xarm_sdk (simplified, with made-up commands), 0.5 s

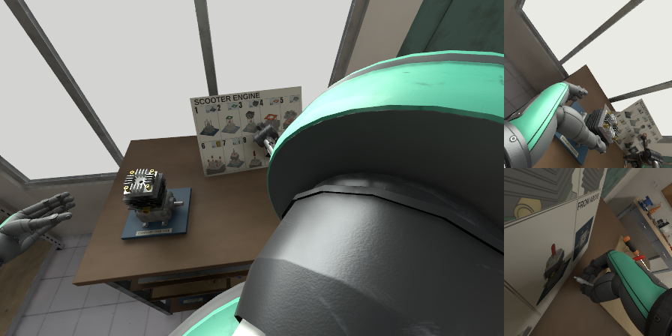R 262 -611 16, -6 5 -100, -58 -82 0, 6, tips 15 37 124, 23 57 125, 5 60 125, -10 40 62, -21 40 55. L 564 -23 216, -23 -97 -12, -92 17 35, 96, tips 15 12 123, 21 -106 124, 4 -106 125, -13 -107 122, -28 -104 102. Base. Head -54 48. Camera 47 -65 643, 39 -55 -74, -81 -58 0
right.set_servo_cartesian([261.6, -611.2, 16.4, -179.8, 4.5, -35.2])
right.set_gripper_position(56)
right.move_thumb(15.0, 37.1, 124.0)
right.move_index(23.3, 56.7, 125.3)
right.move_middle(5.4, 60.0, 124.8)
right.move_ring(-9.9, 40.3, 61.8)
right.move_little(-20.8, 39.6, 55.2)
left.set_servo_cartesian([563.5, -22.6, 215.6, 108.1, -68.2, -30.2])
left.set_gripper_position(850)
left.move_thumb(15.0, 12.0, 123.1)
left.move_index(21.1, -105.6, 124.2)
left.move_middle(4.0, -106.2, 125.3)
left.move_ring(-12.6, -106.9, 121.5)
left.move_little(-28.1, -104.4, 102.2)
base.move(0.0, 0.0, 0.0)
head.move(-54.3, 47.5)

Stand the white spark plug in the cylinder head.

right.set_servo_cartesian([252.9, -605.9, 46.1, -179.8, 4.4, -35.2])
right.set_gripper_position(0)
right.move_thumb(18.2, 62.5, 112.9)
right.move_index(21.1, 44.7, 120.3)
right.move_middle(5.2, 48.5, 119.3)
right.move_ring(-9.8, 41.1, 57.0)
right.move_little(-21.1, 40.6, 51.8)
left.set_servo_cartesian([563.6, -22.5, 215.6, 108.1, -68.2, -30.2])
